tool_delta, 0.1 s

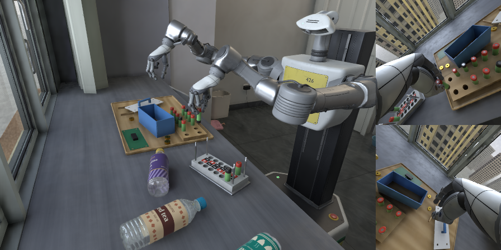R -140 316 1197, 0 100 0, -88 0 -48, 22, tips 15 31 134, 26 69 135, 7 69 135, -11 43 72. L 47 390 956, 0 100 0, 92 0 40, 10, tips 16 -37 134, 26 -63 135, 6 -63 135, -11 -45 62. Base. Camera 521, 0 43 90, 100 0 0

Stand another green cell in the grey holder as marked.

R501500500500500500501t500500500i500500500m500500500r500500500 L449489487500500494490t500490497i499505499m500506497r500500499 B500500500
